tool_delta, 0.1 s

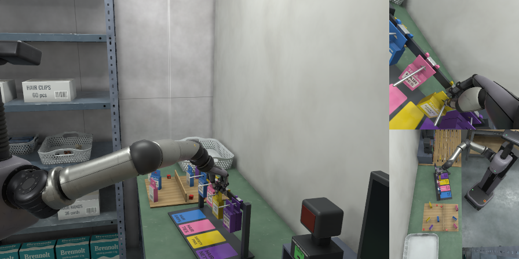R 93 518 1086, 5 100 1, 94 -5 35, 0, tips 13 34 105, 20 44 105, 5 45 105, -9 36 48. Base. Camera 721, 0 26 97, 100 -1 0

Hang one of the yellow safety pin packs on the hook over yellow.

R500500500499500500500t501504499i500498499m500498499r500500500 B500500500
